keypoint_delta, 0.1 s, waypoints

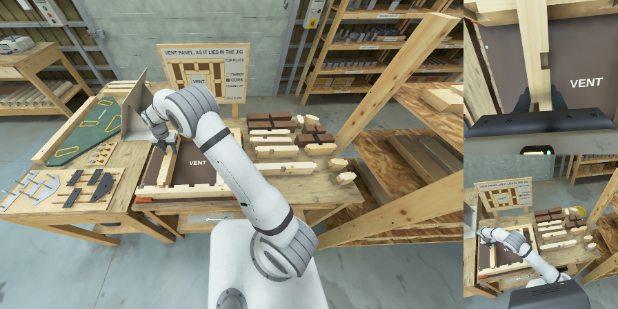R -319 625 507, 0 100 0, 100 0 4, 37. Base. Head -2 52. Camera 718, 0 79 62, 100 0 0

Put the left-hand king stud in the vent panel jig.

R501519500509500499487500500 B500500500 E500499
